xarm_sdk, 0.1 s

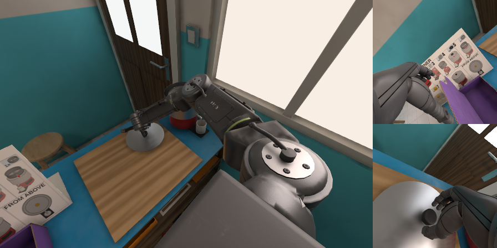R 625 -281 52, 0 0 -100, 85 -53 0, 45, tips 13 11 104, 18 68 105, 3 68 105, -11 69 102, -23 68 91. L 451 347 364, 0 0 -100, -100 0 0, 81, tips 13 10 103, 18 -89 104, 3 -90 105, -11 -90 102, -24 -88 86. Base. Head -47 47. Camera 108 -58 668, 46 -50 -73, -73 -68 0
right.set_servo_cartesian([625.2, -280.7, 51.6, -179.8, 0.1, 58.0])
right.set_gripper_position(470)
right.move_thumb(12.7, 10.9, 104.2)
right.move_index(18.0, 67.9, 105.3)
right.move_middle(3.3, 68.2, 105.1)
right.move_ring(-10.9, 68.5, 102.5)
right.move_little(-22.7, 68.4, 91.5)
left.set_servo_cartesian([450.7, 346.7, 363.6, 179.9, -0.1, -90.0])
left.set_gripper_position(850)
left.move_thumb(12.6, 10.4, 103.3)
left.move_index(17.7, -89.1, 104.2)
left.move_middle(3.3, -89.6, 105.2)
left.move_ring(-10.5, -90.1, 102.1)
left.move_little(-23.7, -87.9, 85.7)
base.move(0.0, 0.0, 0.0)
head.move(-47.0, 47.0)

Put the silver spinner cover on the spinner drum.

right.set_servo_cartesian([624.9, -280.4, 44.9, -179.9, 0.1, 58.0])
right.set_gripper_position(385)
right.move_thumb(12.6, 14.3, 104.2)
right.move_index(18.0, 62.8, 105.3)
right.move_middle(3.2, 63.1, 105.1)
right.move_ring(-10.9, 63.5, 102.5)
right.move_little(-22.7, 62.3, 91.5)
left.set_servo_cartesian([450.8, 346.6, 363.6, 179.9, 0.0, -90.0])
